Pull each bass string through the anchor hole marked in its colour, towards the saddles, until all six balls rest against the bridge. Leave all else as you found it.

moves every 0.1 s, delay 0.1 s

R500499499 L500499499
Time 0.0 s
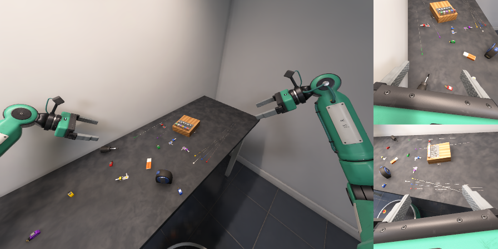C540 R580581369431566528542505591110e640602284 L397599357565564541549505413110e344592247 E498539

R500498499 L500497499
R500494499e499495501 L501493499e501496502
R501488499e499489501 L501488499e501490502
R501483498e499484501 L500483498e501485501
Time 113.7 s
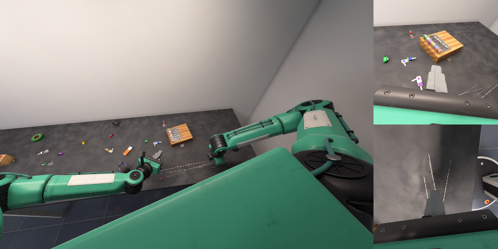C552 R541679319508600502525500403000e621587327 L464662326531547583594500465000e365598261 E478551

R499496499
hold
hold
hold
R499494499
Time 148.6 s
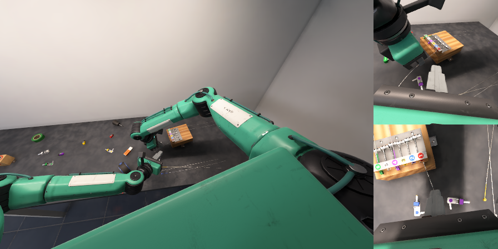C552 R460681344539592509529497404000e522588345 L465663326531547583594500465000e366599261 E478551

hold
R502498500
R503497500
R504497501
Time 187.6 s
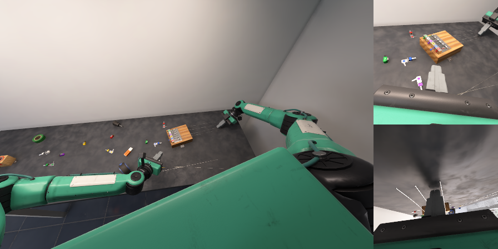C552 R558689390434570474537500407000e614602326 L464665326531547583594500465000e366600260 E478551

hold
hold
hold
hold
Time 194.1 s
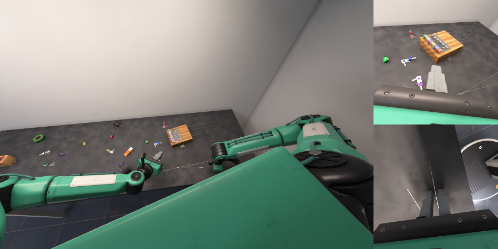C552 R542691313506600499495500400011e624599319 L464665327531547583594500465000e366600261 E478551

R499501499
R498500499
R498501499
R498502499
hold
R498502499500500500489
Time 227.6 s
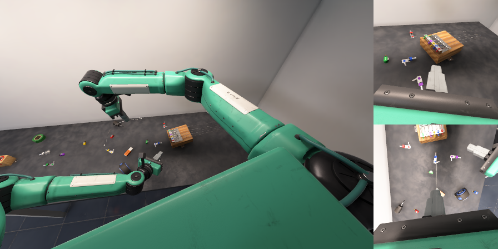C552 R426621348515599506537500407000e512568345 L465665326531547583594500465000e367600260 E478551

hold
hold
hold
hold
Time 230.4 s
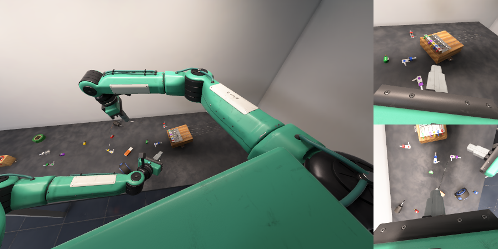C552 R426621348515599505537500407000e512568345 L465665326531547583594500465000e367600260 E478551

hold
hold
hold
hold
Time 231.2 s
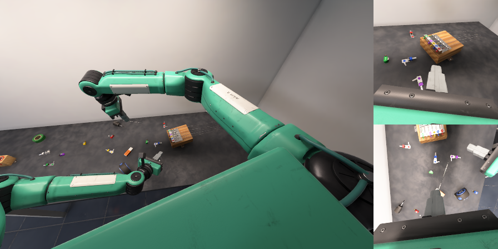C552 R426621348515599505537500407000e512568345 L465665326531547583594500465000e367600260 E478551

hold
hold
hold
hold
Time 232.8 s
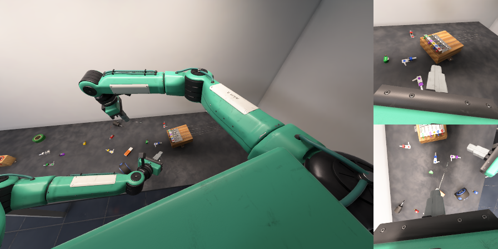C552 R426621348515599505537500407000e512568345 L465665326531547583594500465000e367600260 E478551

hold
hold
hold
hold
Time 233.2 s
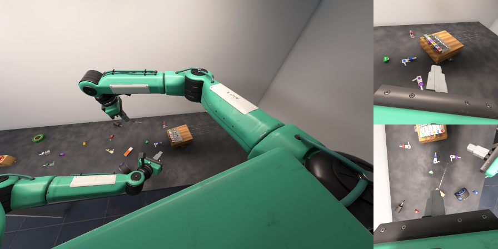C552 R426621348515599505537500407000e512568345 L465665326531547583594500465000e367600260 E478551

hold
hold
hold
hold
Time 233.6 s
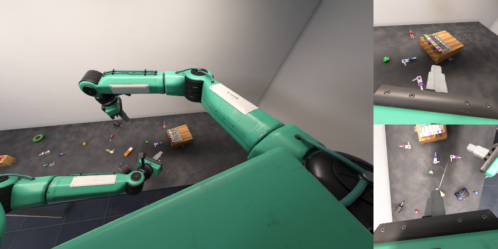C552 R426621348515599505537500407000e512568345 L465665326531547583594500465000e367600260 E478551

hold
hold
hold
hold
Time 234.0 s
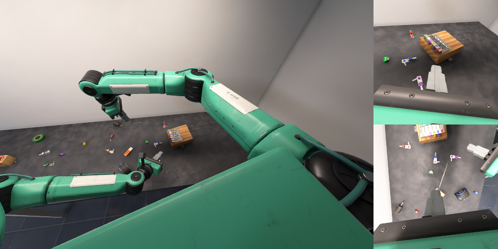C552 R426621348515599505537500407000e512568345 L465665326531547583594500465000e367600260 E478551

hold
hold
hold
hold
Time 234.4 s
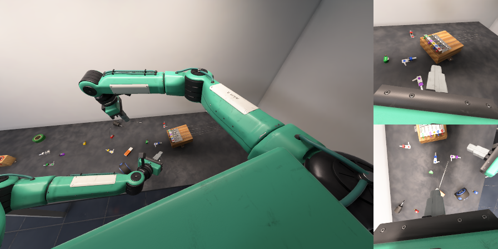C552 R426621348515599505537500407000e512568345 L465665326531547583594500465000e367600260 E478551

hold
hold
R501499499500499500500
R501499500500496500500
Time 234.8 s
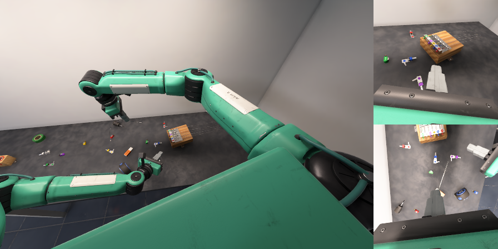C552 R426621348515599505537500407000e511568344 L465665326531547583594500465000e367600260 E478551

R501499500500494501500
R501500500500492501500
R501500500500489500500
R500500500500487500500e499495500
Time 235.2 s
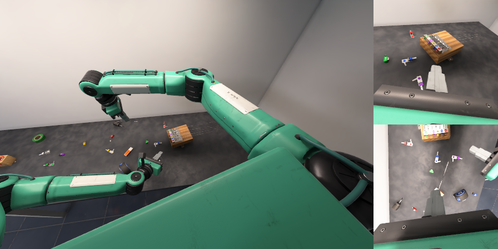C552 R426621348514599507547500412000e512568345 L465665326531547583594500465000e367600260 E478551

R500500499500486500500
R500501500500485500500
R500501500500485500500
R501501500500486500500
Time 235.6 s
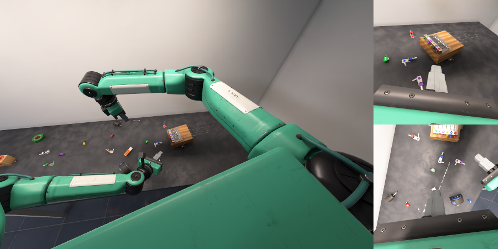C552 R425621349512599510565500424000e512566345 L465664326531547583594500465000e367599260 E478551

R501501500500488500500
R500501500500491501500
R500502499500493501500
R501502499500496500500
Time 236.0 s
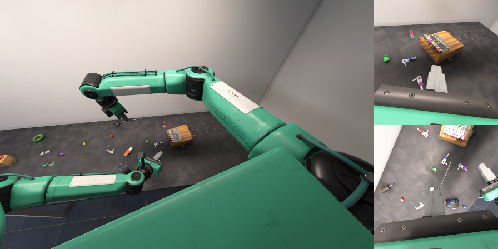C552 R425622349510599512577500436000e513566345 L465664326531547583594500465000e367599260 E478551

R501503499
R501505499
R501508499501499500500
R502515500502499499500
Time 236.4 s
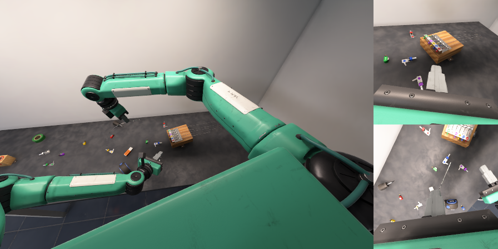C552 R424625349510599512579500438000e512568345 L465664326531547583594500465000e367599260 E478551

R504523500502500499500
R509529502502500498500
R514533505503500498500
R520534508504500498500e508514502
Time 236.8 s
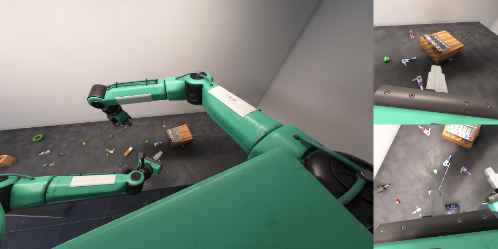C552 R427636350512598515579500439000e514574345 L465664326531547583594500465000e367599260 E478551

R525534509504500497500e512512503
R527534511503500498500e515514504
R526534510503500498500
R526533510502500498500
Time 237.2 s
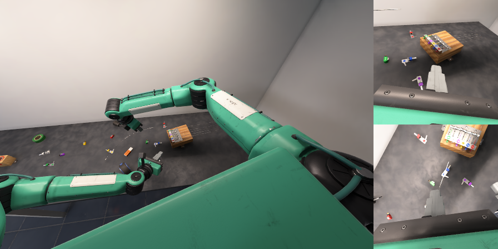C552 R437652354516597521579500439000e520580346 L465665326531547583594500465000e367600260 E478551

R524531510502500499500
R523532510502500499500
R523531508
R519529507501500499500
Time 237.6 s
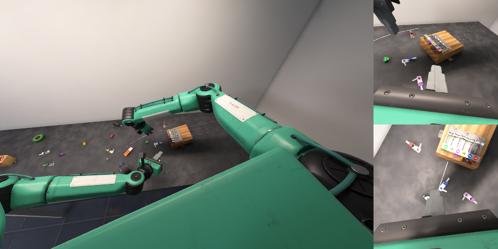C552 R447667359518596523579500439000e527587347 L465664326531547583594500465000e367600260 E478551

R514526505
R509521503e501509497
R506517501e499506497
R503510500
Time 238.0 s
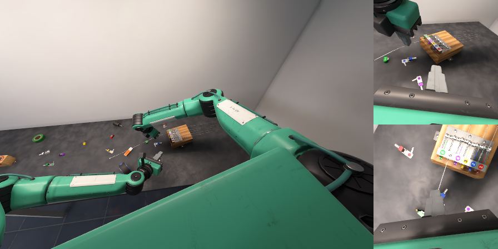C552 R452678361519595524579500439000e528592346 L465665326531547583594500465000e367600260 E478551

R502506500
hold
hold
hold
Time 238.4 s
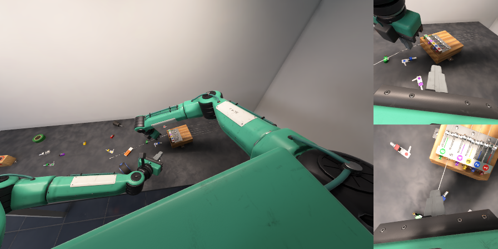C552 R452681361519595524579500439000e528593345 L465665326531547583594500465000e367600260 E478551

hold
hold
R502499499502500496500
R502499499504500492500
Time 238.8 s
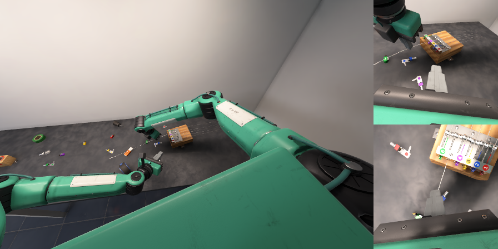C552 R452681361520595524579499438000e527592345 L465665326531547583594500465000e367600260 E478551

R500498498505500490500
R500497499505500490500
R501498499503500493500
hold
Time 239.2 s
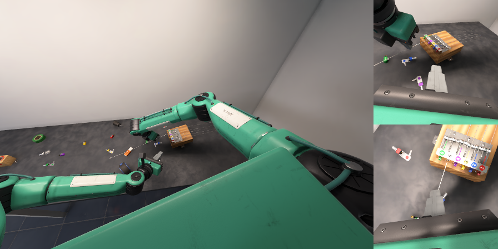C552 R452680361533589531578492438000e519593342 L465665326531547583594500465000e367600260 E478551

hold
hold
hold
hold
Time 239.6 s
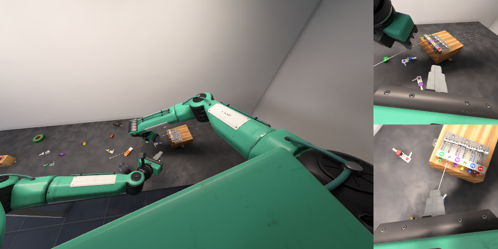C552 R452680361534589531578492438000e519593342 L465665326531547583594500465000e367600260 E478551

hold
hold
hold
hold
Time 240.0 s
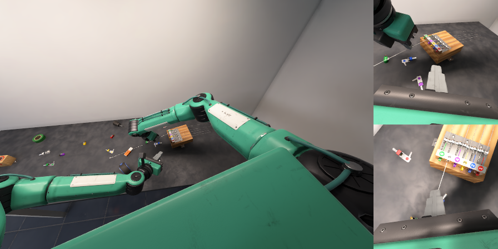C552 R452680361534589531578492438000e519593342 L465665326531547583594500465000e367600260 E478551

hold
R502499499
R504499500
R505498500
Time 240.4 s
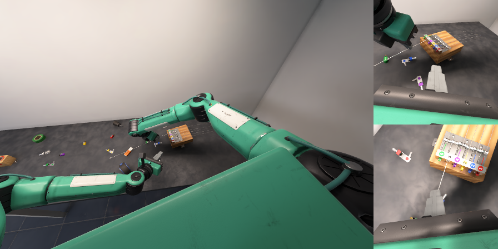C552 R453680361534589531578492438000e520593342 L465665326531547583594500465000e367600260 E478551

R505498501
R505498501
hold
hold
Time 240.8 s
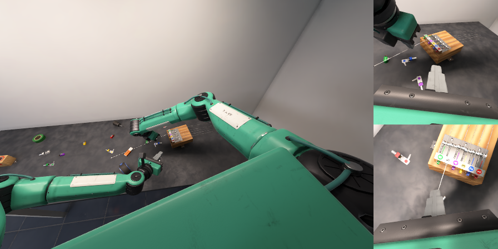C552 R454680362534589531578492438000e521592343 L465665326531547583594500465000e367600260 E478551

hold
hold
hold
hold
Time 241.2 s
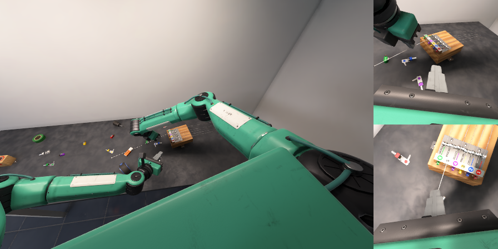C552 R454680362534589531578492438000e521592343 L465665326531547583594500465000e367600260 E478551

hold
hold
R504499501
R506499502500500501500
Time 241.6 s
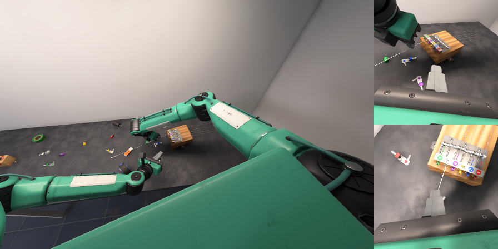C552 R455680362534589531578492438000e521592343 L465665326531547583594500465000e367600260 E478551

R509498504500501502500
R512497505499502502500
R513497505499502502500
R512497504499502502500
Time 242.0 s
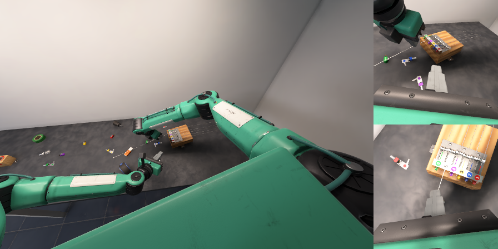C552 R458680364532590529577493437000e527592345 L465665326531547583594500465000e367600260 E478551

R512497505499502502500
R512497505499502502500
R510498504
R508499502500501501500
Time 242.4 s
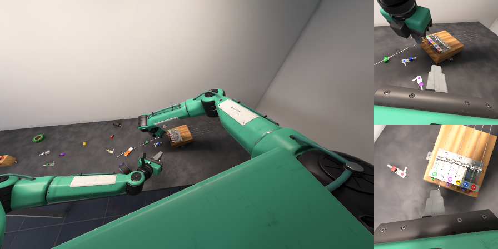C552 R463679366530591527576494435000e532591347 L465665326531547583594500465000e367600260 E478551

R504499500
R502499500500500501510
R501499500500500500500
hold
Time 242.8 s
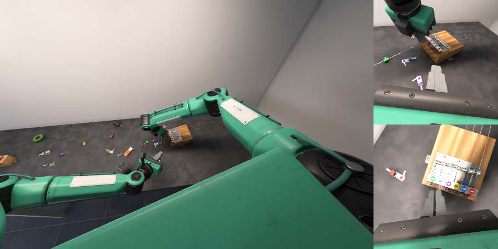C552 R465679367529592527575495435010e534591348 L465665326531547583594500465000e367600260 E478551

hold
R501499499500501501500
R501498499499503502500
R501497498498506503500e502499501
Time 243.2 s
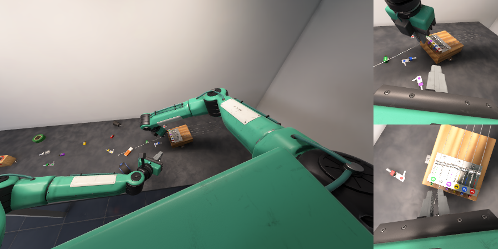C552 R464679367529592526575495434010e534591348 L465665326531547583594500465000e367600260 E478551

R501496498497510506500
R502495498497513509500
R502495498496514509500
R502495498496514509500
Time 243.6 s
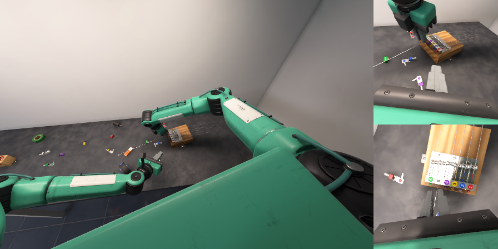C552 R465677366524596518563499422010e540591349 L465664326531547583594500465000e367600260 E478551

R502495498496514509500
R501494498495514509500
R502494499495513510500
R504494500495511512500
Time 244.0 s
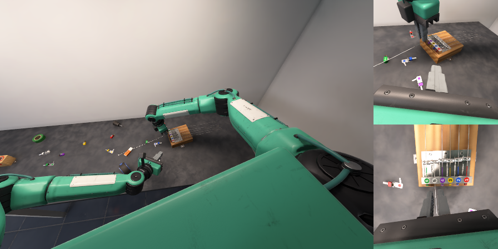C552 R465674366513599507545500411010e548593350 L465664326531547583594500465000e366600260 E478551

R507495501494507513500e529502501
R509495502494503515500
R510495503494501516500
R512494504493500517500
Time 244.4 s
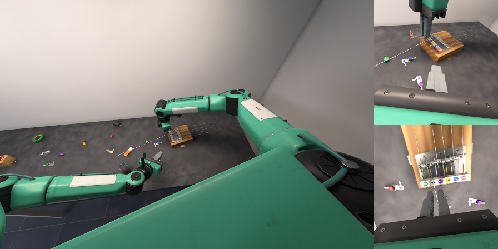C552 R468672367492600497537500407010e563594349 L465664326531547583594500465000e366600260 E478551

R512495504493500517500
R511498503493500517500
R510502503493499518500
R509505503493500517500
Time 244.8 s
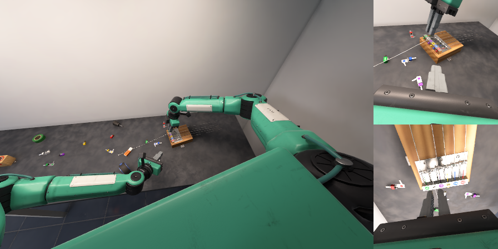C552 R472671369467593487537500407010e578599345 L464664326531547583594500465000e366600260 E478551

R508507503495500514500
R506508502496500510500
R503508500498500506500
R501508499
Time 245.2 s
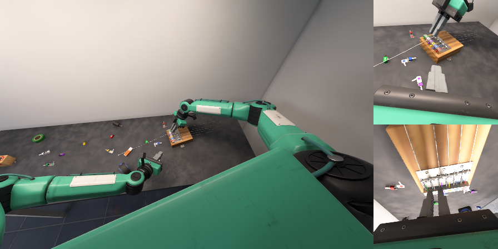C552 R475674371450584480537500407010e584604341 L464664326531547583594500465000e366599260 E478551

R500507499
R500504499
R500502498
hold
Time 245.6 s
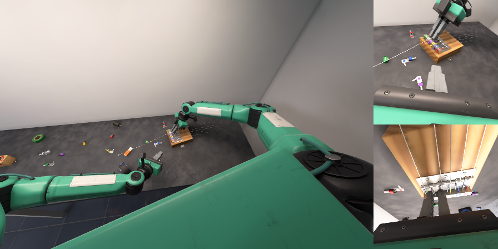C552 R475677371449584480537500407010e583605340 L464664326531547583594500465000e366599260 E478551

hold
hold
hold
R500499499
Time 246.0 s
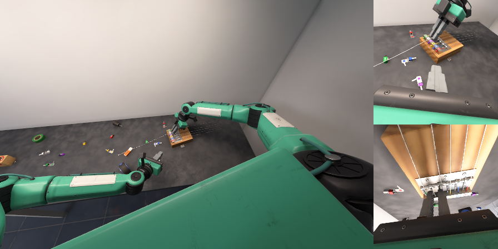C552 R475677371449584480537500407010e583605340 L464664326531547583594500465000e366600260 E478551

R499499499
hold
hold
hold
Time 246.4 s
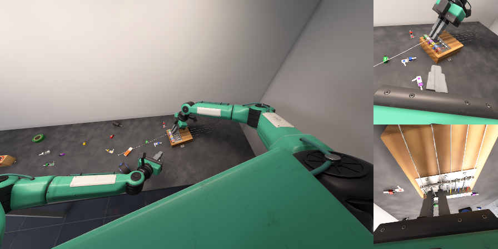C552 R475677371450584480537500407010e583605340 L464664326531547583594500465000e366600260 E478551

hold
hold
R500499499500500500490
hold
hold
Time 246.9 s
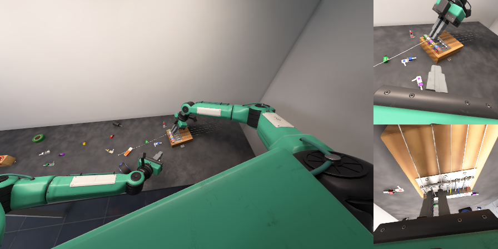C552 R475677371450584480537500407000e583605340 L464664326531547583594500465000e366600260 E478551

hold
hold
R501498499
R502496500
